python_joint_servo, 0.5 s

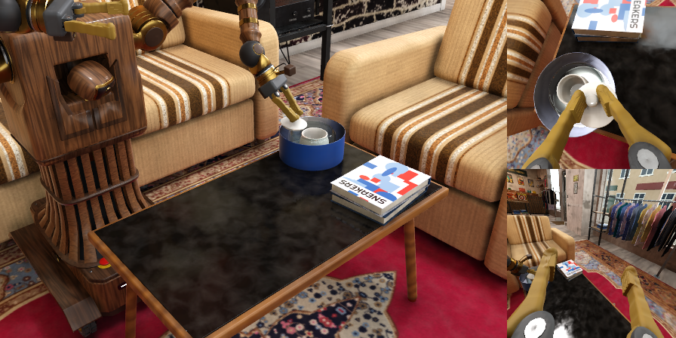R joints 146 48 61 126 28 17 109, 455 -38 948, 64 76 -7, 75 -65 -14, 100. L joints 164 54 -18 128 37 36 111, 414 480 577, 56 27 -78, 44 -90 1, 18. Torso joints 19. Camera 1381 -459 1189, -67 54 -51, 64 77 -2
right.servo_j([2.554, 0.834, 1.059, 2.199, 0.484, 0.291, 1.903])
right.gripper.move(0.100)
left.servo_j([2.864, 0.941, -0.323, 2.235, 0.643, 0.635, 1.941])
left.gripper.move(0.018)
torso.move(0.019)

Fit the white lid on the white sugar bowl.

right.servo_j([2.554, 0.835, 1.059, 2.200, 0.484, 0.292, 1.903])
left.servo_j([2.906, 0.933, -0.391, 2.211, 0.653, 0.599, 1.925])
left.gripper.move(0.000)
